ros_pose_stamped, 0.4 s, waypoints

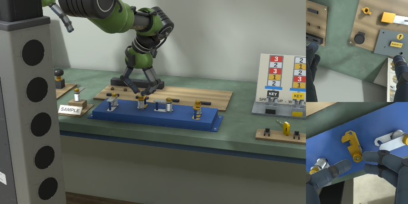R 257 -118 67, 1 -3 -100, 16 -99 3, 17, tips 0 -18 129, 12 17 131, -12 17 130. L 243 296 216, 8 -12 -99, -57 81 -15, 126, tips 0 75 145, 12 -74 147, -12 -74 147. Base. Camera -737 -1037 552, 70 62 -35, 65 -76 -1
right_pose: {position: {x: 0.2570, y: -0.1180, z: 0.0669}, orientation: {x: 0.997, y: 0.079, z: 0.002, w: 0.016}}
right_gripper: {position: 0.0174}
right_thumb: {thumb_x: 0.0000, thumb_y: -0.0175, thumb_z: 0.1292}
right_index: {index_x: 0.0115, index_y: 0.0166, index_z: 0.1306}
right_middle: {middle_x: -0.0115, middle_y: 0.0174, middle_z: 0.1305}
left_pose: {position: {x: 0.2432, y: 0.2965, z: 0.2156}, orientation: {x: -0.299, y: 0.952, z: -0.070, w: 0.022}}
left_gripper: {position: 0.1261}
left_thumb: {thumb_x: 0.0000, thumb_y: 0.0752, thumb_z: 0.1454}
left_index: {index_x: 0.0115, index_y: -0.0741, index_z: 0.1465}
left_middle: {middle_x: -0.0115, middle_y: -0.0741, middle_z: 0.1465}
base: {forward: 0.0000, left: 0.0000, turn_left: 0.000}

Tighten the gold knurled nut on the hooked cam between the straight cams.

right_pose: {position: {x: 0.2542, y: -0.1178, z: 0.0549}, orientation: {x: 0.997, y: 0.072, z: 0.002, w: 0.018}}
right_thumb: {thumb_x: 0.0000, thumb_y: -0.0174, thumb_z: 0.1285}
right_index: {index_x: 0.0115, index_y: 0.0156, index_z: 0.1300}
right_middle: {middle_x: -0.0115, middle_y: 0.0174, middle_z: 0.1306}
left_pose: {position: {x: 0.2432, y: 0.2966, z: 0.2155}, orientation: {x: -0.299, y: 0.952, z: -0.070, w: 0.021}}
base: {forward: 0.0002, left: 0.0000, turn_left: 0.000}
